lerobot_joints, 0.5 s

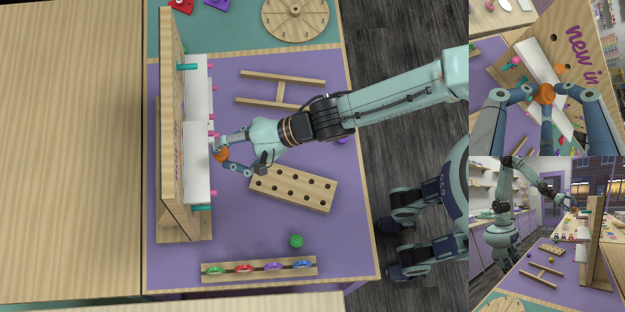R joints 6 15 115 -21 -14 78, 632 -47 353, 84 -1 -54, 26 -87 43, 30, tips 0 -24 146, 19 10 145, -20 11 147. Torso joints 302. Base. Camera 573 342 1368, 3 -35 -94, -100 6 -6
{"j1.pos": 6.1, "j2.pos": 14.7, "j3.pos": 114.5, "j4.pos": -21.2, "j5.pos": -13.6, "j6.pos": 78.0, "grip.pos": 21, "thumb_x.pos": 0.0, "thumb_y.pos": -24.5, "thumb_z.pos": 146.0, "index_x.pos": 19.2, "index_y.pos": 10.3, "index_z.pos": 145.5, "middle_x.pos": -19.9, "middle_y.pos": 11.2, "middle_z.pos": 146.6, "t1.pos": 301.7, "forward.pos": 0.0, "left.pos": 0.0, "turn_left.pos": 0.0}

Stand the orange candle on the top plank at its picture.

{"j1.pos": 5.8, "j2.pos": 18.3, "j3.pos": 109.1, "j4.pos": -23.1, "j5.pos": -11.9, "j6.pos": 80.1, "grip.pos": 11, "thumb_x.pos": 0.0, "thumb_y.pos": -17.0, "thumb_z.pos": 143.2, "index_x.pos": 13.7, "index_y.pos": 5.9, "index_z.pos": 143.2, "middle_x.pos": -13.9, "middle_y.pos": 4.3, "middle_z.pos": 142.6, "t1.pos": 301.7, "forward.pos": 0.0, "left.pos": 0.0, "turn_left.pos": 0.0}
